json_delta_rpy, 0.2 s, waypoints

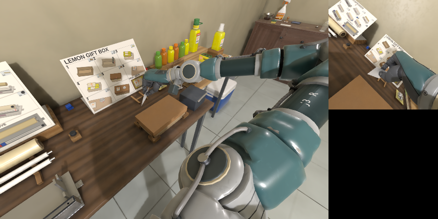R 412 -411 200, 42 9 -90, 89 14 43, 0, tips 15 40 124, 17 51 125, 6 45 63, -10 43 56, -22 42 51. Base. Head -56 45. Camera 95 -73 560, 39 -58 -71, -83 -55 0

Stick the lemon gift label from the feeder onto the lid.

{"arm": {"position": {"x": 0.3, "y": 0.7, "z": -0.2}, "rotation": {"roll": 0.1, "pitch": 0.5, "yaw": 9.1}, "thumb": {"thumb_x": 1.0, "thumb_y": 7.7, "thumb_z": -2.4}, "index": {"index_x": 1.1, "index_y": -7.1, "index_z": -2.5}, "middle": {"middle_x": 0.0, "middle_y": -0.7, "middle_z": -0.1}, "ring": {"ring_x": -0.2, "ring_y": 0.3, "ring_z": -0.3}, "little": {"little_x": 0.4, "little_y": 0.0, "little_z": 0.0}}, "base": {"forward": 0.1, "left": 0.0, "turn_left": 0.0}, "head": {"pan": 0.1, "tilt": 0.0}}
